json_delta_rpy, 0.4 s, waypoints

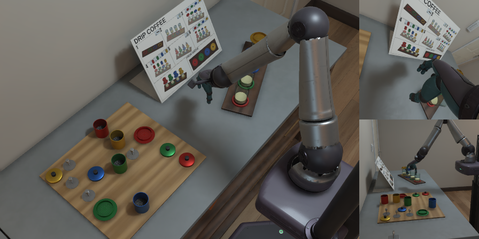R 550 -116 1002, 0 0 -100, 85 -53 0, 67, tips 15 6 125, 24 88 126, 6 88 125, -10 40 66, -22 39 59. Base. Camera -35 720 2180, 39 -46 -80, -76 -65 0

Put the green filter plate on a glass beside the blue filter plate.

{"arm": {"position": {"x": -1.7, "y": 173.9, "z": -20.2}, "rotation": {"roll": 0.2, "pitch": -0.2, "yaw": 23.5}, "thumb": {"thumb_x": 0.1, "thumb_y": -0.2, "thumb_z": 0.0}, "index": {"index_x": 0.0, "index_y": 0.2, "index_z": 0.0}, "middle": {"middle_x": -0.1, "middle_y": 0.4, "middle_z": 0.0}, "ring": {"ring_x": 0.1, "ring_y": -0.1, "ring_z": -0.3}, "little": {"little_x": 0.2, "little_y": -0.1, "little_z": -0.1}}, "base": {"forward": -0.1, "left": -0.1, "turn_left": 0.0}}
